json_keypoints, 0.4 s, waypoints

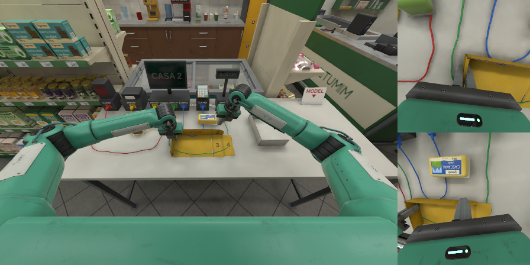R 633 -114 82, 17 27 -95, 14 -96 -25, 0. L 573 134 23, 18 -1 -98, 1 -100 1, 6. Base. Head 0 50. Camera 133 0 597, 64 0 -77, 0 -100 0
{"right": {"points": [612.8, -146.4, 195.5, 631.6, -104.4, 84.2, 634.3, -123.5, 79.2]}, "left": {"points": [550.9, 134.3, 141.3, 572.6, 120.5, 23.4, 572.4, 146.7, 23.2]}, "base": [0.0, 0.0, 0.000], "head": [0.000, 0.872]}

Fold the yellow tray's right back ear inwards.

{"right": {"points": [599.8, -146.5, 147.5, 621.1, -106.4, 36.0, 621.1, -125.8, 30.8]}, "left": {"points": [551.3, 134.1, 140.4, 572.7, 120.8, 22.4, 572.5, 145.9, 22.2]}, "base": [0.1, 0.0, 0.000]}
